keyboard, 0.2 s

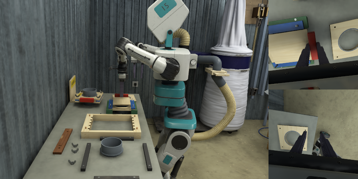R 48 440 1983, 0 100 0, 100 0 7, 47. L -74 520 1702, 0 100 0, -7 0 100, 23. Base. Camera 608, 1 27 96, 100 -4 0

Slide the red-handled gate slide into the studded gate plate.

L> d1 f1 l1 x23
